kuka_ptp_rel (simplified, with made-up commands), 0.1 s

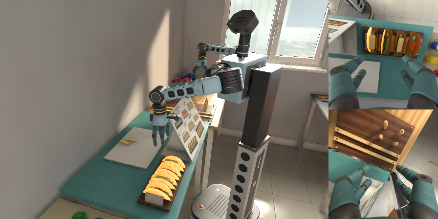R joints 91 52 -81 107 -87 99 8, 454 -199 1148, 0 0 -100, -67 -74 0, 53, tips 19 -35 131, 19 35 131, -19 35 131, -19 -35 131. L joints 71 140 -90 119 -82 76 96, 132 565 1065, -6 -4 -100, -49 87 0, 80, tips 19 48 131, 19 -48 131, -19 -48 131, -19 48 131. Torso joints 824. Base. Camera -494 1212 1629, 62 -66 -42, -72 -69 1

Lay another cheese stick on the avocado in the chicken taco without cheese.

R: GRIP(53.5)
L: PTP_REL {A1 -0.18, A2 -1.51, A3 -1.25, A4 -1.48, A5 -1.26, A6 -1.41, A7 -6.63}
L: GRIP(79.2)
